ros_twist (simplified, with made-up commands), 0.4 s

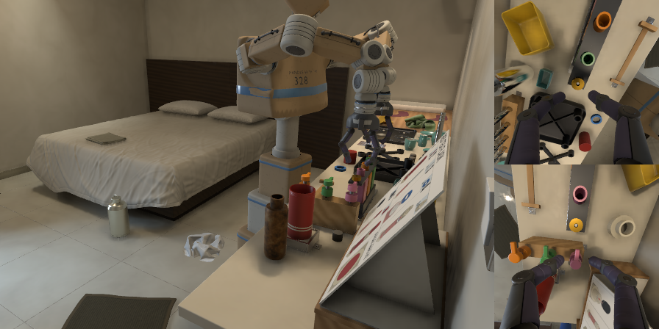R 460 -271 220, 0 0 -100, 96 28 0, 38, tips 0 -28 146, 0 27 147. L 394 27 213, 1 -1 -100, -83 -56 0, 35, tips 0 26 146, 0 -26 146. Base. Camera 858 -1225 544, -63 70 -33, 74 67 1

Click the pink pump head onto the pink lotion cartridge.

right_twist: {linear: {x: 0.031, y: -0.094, z: -0.069}, angular: {x: 0.00, y: -0.01, z: 1.07}}
right_gripper: {position: 0.038}
right_thumb: {thumb_x: 0.000, thumb_y: 0.000, thumb_z: 0.000}
right_index: {index_x: 0.000, index_y: 0.000, index_z: 0.000}
left_twist: {linear: {x: 0.000, y: 0.000, z: 0.001}, angular: {x: 0.00, y: 0.00, z: 0.00}}
left_gripper: {position: 0.035}
left_thumb: {thumb_x: 0.000, thumb_y: 0.000, thumb_z: 0.000}
left_index: {index_x: 0.000, index_y: 0.000, index_z: 0.000}
cmd_vel: {linear: {x: 0.000, y: 0.000}, angular: {z: 0.000}}
